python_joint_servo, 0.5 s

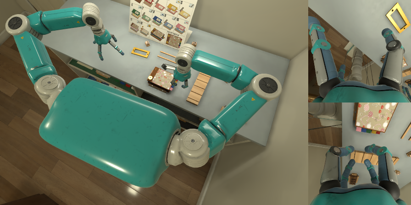R joints 79 50 -67 122 90 -92 126, 366 -145 139, 0 0 -100, 77 -63 0, 38, tips 0 -26 123, 25 0 123, 0 26 123, -26 0 123. L joints 77 76 -63 120 -82 90 56, 397 289 179, 0 0 -100, 100 -8 0, 124, tips 0 69 123, 94 0 110, 0 -69 123, -96 0 108. Torso joints 415. Base. Camera -12 -202 845, 29 19 -94, 38 -92 -6
right.servo_j([1.379, 0.876, -1.165, 2.124, 1.570, -1.608, 2.206])
right.gripper.move(0.038)
right.move_thumb(0.000, -0.026, 0.123)
right.move_index(0.025, 0.000, 0.123)
right.move_middle(0.000, 0.026, 0.123)
right.move_ring(-0.026, 0.000, 0.123)
left.servo_j([1.339, 1.322, -1.106, 2.092, -1.424, 1.578, 0.984])
left.gripper.move(0.124)
left.move_thumb(0.000, 0.069, 0.123)
left.move_index(0.094, 0.000, 0.110)
left.move_middle(0.000, -0.069, 0.123)
left.move_ring(-0.096, 0.000, 0.108)
torso.move(0.415)
base.move(0.000, 0.000, 0.000)

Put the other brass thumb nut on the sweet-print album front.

right.servo_j([1.337, 1.230, -1.091, 2.236, 1.692, -1.595, 2.588])
right.move_ring(-0.025, 0.000, 0.123)
left.servo_j([1.339, 1.322, -1.107, 2.092, -1.425, 1.578, 0.984])
left.move_index(0.096, 0.000, 0.109)
left.move_ring(-0.096, 0.000, 0.109)
